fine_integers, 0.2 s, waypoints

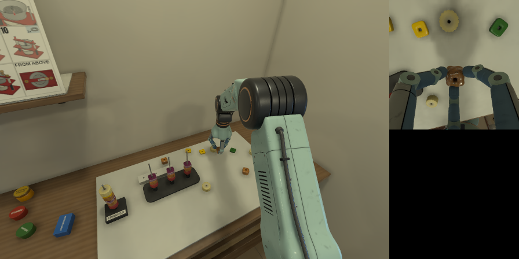R 533 -200 111, 1 0 -100, -80 -60 -1, 29, tips 0 -21 146, 20 12 146, -20 11 146. Base. Camera 47 172 695, 71 -35 -61, -44 -90 0
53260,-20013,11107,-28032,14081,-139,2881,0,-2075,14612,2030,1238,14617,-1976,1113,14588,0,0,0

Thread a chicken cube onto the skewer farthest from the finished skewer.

52670,-16168,14607,-28617,12845,1,1428,0,-1248,14256,983,540,14082,-1035,570,14144,-14,-1,0
